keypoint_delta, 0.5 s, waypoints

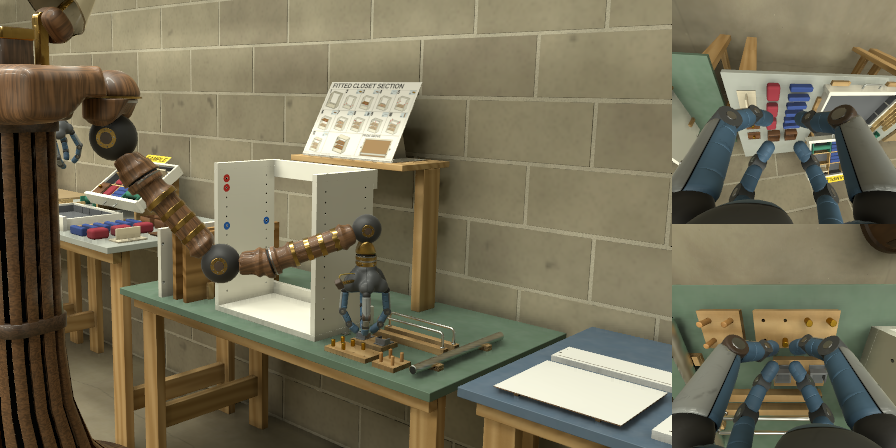R 93 646 2106, 0 100 0, -3 0 100, 28, tips 0 -23 178, 24 0 179, 0 24 179, -24 -1 179. L -1028 263 2932, 11 91 40, -98 15 -8, 49, tips 0 35 179, 35 0 179, 0 -34 179, -35 0 179. Base. Camera 726, 0 16 99, 100 -2 0

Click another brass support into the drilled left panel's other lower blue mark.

R499546501t500499500i500500499m500500499r499500501 L500500500496501500504499500t500500500i500500500m500500500r500500500 B500500500
